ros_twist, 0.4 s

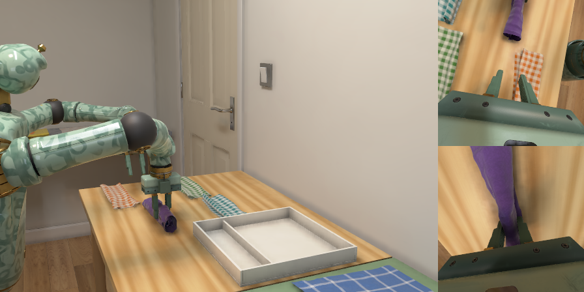R 554 -15 24, -1 1 -100, 100 0 -1, 26. L 541 244 91, 0 -49 -87, -100 0 1, 35. Base. Camera 190 -1307 521, 39 90 -21, 92 -40 -1

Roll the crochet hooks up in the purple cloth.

right_twist: {linear: {x: 0.001, y: 0.001, z: 0.006}, angular: {x: 0.00, y: 0.00, z: 0.00}}
right_gripper: {position: 0.022}
left_twist: {linear: {x: 0.000, y: 0.000, z: 0.000}, angular: {x: 0.00, y: 0.00, z: 0.00}}
left_gripper: {position: 0.035}
cmd_vel: {linear: {x: 0.000, y: 0.000}, angular: {z: 0.000}}
